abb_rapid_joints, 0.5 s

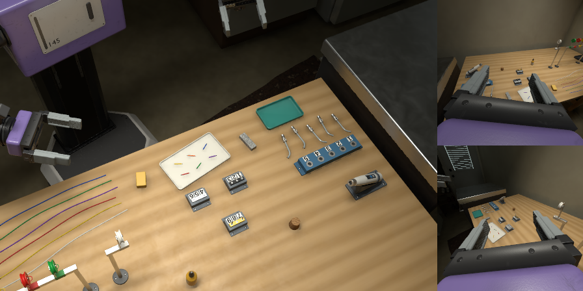R joints 141 100 44 138 101 21 -31, 478 -193 303, 68 72 -15, 73 -67 12, 94. L joints 139 121 64 137 83 49 -30, 461 337 335, 87 -45 -22, -49 -86 -16, 86. Torso joints 726. Camera 1080 -311 1199, -37 36 -86, 63 78 5
T_ROB_R: MoveAbsJ [141.4,100.4,43.5,137.6,101.2,21.4,-31.3], vmax, fine, tool0;
T_ROB_R: g_MoveTo 94.0;
T_ROB_L: MoveAbsJ [139.1,120.7,64.4,137.0,83.4,49.5,-30.2], vmax, fine, tool0;
T_ROB_L: g_MoveTo 85.9;
Set_torso [726.5];

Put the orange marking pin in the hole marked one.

T_ROB_L: MoveAbsJ [139.7,103.0,54.1,125.6,97.9,53.7,-54.3], vmax, fine, tool0;
T_ROB_L: g_MoveTo 69.9;
